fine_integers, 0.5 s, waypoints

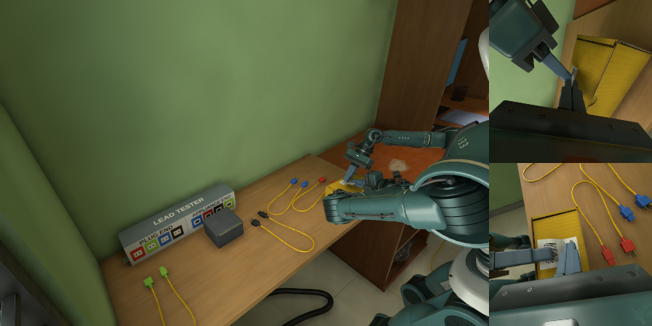R 487 -74 99, 6 61 -79, 100 -8 1, 0. L 444 -69 106, 92 -9 -37, -37 3 -93, 0. Base. Camera -38 779 814, 71 -46 -54, -59 -80 -9
48709,-7399,9907,-19268,-17788,-6746,0,44384,-6948,10610,-14344,15625,-10654,28,0,0,0

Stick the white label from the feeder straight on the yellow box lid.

48718,-7403,9519,-19281,-17738,-6620,32,44104,-6991,11610,-14407,15622,-10650,2106,-43,-59,0
